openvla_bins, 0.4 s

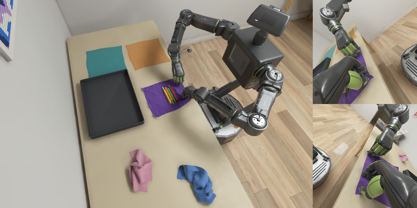R 161 -171 1327, 2 54 84, 27 81 -53, 27, tips 16 27 123, 21 68 125, 4 70 124, -13 66 122, -27 68 110. L 221 -43 1242, -2 51 86, 37 81 -46, 0, tips 16 -43 122, 21 -58 126, 4 -55 124, -12 -52 122, -28 -54 109. Base. Camera 1835, 0 -52 -85

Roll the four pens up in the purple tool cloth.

127 126 125 128 128 128 121 128 120 129 129 136 129 128 135 129 128 139 128 128 138 128 128 128 128 128 128 128 0 128 127 128 128 128 128 128 129 128 128 129 128 128 128 128 128 128 128
